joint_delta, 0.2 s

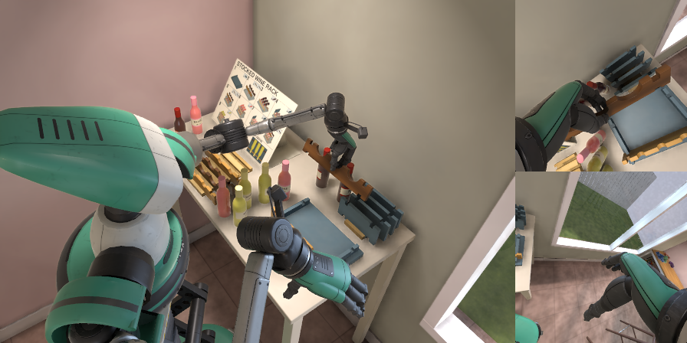R joints 101 51 -56 121 -99 108 -117, 397 -152 437, 0 0 -100, 100 0 0, 96, tips 15 -12 123, 21 106 124, 4 106 125, -13 107 122, -28 104 102. L joints 53 51 -23 86 51 -108 47, 511 393 230, -29 -27 -92, -74 -54 39, 6, tips 15 -37 123, 24 -57 125, 6 -57 125, -10 -41 59, -20 -38 54. Torso joints 343. Base. Camera 288 -511 1093, -1 71 -70, 100 3 1

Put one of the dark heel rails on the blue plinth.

Rt500500500 L417512454656387537625494t502477490i497512495m499510494r500500499l501500500 B500500500
